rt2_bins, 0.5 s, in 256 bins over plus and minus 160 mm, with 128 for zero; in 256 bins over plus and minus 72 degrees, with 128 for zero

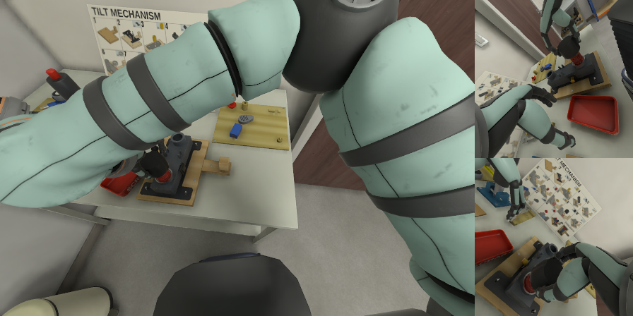R 413 154 127, 0 0 -100, 97 -24 0, 45, tips 13 9 105, 20 67 105, 5 67 105. L 481 317 110, 0 0 -100, -39 92 0, 65, tips 13 -1 105, 20 -78 106, 5 -78 105. Base. Head -6 42. Camera 216 -6 441, 53 -8 -85, -10 -99 3

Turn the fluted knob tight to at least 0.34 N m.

0 128 128 128 128 128 159 101 127 111 131 129 138 129 128 138 130 128 128 128 128 128 128 49 128 128 128 128 128 128 128 128 128 128 128 128 128 128
